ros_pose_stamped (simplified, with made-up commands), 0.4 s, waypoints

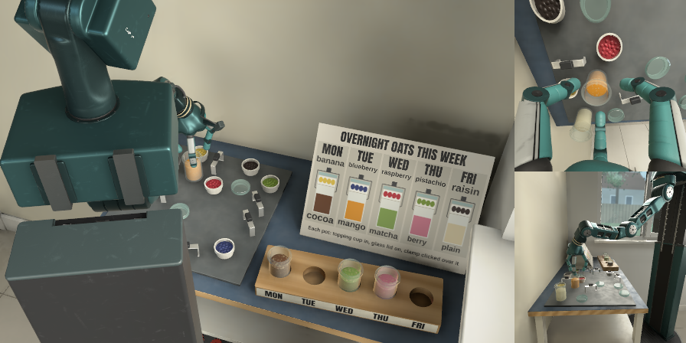R 635 -75 913, -1 0 -100, -52 85 1, 69, tips 0 -43 153, 37 21 152, -37 21 153. Base. Camera -588 -162 2012, 71 -5 -70, -9 -100 -2
pose: {position: {x: 0.6353, y: -0.0752, z: 0.9134}, orientation: {x: 0.272, y: -0.962, z: -0.002, w: 0.004}}
gripper: {position: 0.0691}
thumb: {thumb_x: 0.0000, thumb_y: -0.0432, thumb_z: 0.1528}
index: {index_x: 0.0369, index_y: 0.0213, index_z: 0.1522}
middle: {middle_x: -0.0370, middle_y: 0.0214, middle_z: 0.1527}
base: {forward: 0.0000, left: 0.0000, turn_left: 0.000}

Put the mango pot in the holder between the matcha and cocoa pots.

pose: {position: {x: 0.6469, y: -0.0693, z: 0.9113}, orientation: {x: 0.272, y: -0.962, z: 0.000, w: -0.001}}
gripper: {position: 0.0700}
thumb: {thumb_x: 0.0000, thumb_y: -0.0434, thumb_z: 0.1528}
index: {index_x: 0.0379, index_y: 0.0214, index_z: 0.1522}
middle: {middle_x: -0.0375, middle_y: 0.0212, middle_z: 0.1528}
base: {forward: 0.0001, left: 0.0000, turn_left: 0.000}
